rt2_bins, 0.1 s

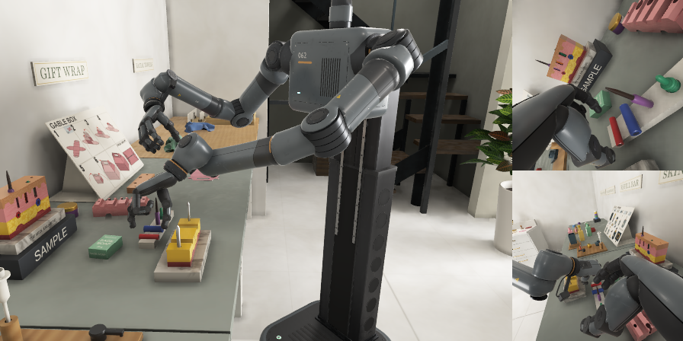R 502 -241 224, -28 66 -70, 92 39 0, 61, tips 17 8 124, 27 86 125, 6 85 125, -16 85 121. L 641 -69 60, 27 32 -91, -86 50 -8, 42, tips 17 -6 123, 27 -86 125, 6 -44 75, -13 -40 67. Base. Camera 924 773 471, -57 -77 -30, -80 59 1

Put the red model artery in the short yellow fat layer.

0 128 128 128 128 128 128 92 128 128 128 128 128 128 128 128 128 128 128 128 128 128 122 128 128 128 144 128 128 128 128 128 128 128 128 128 128 128 128 128 128 128
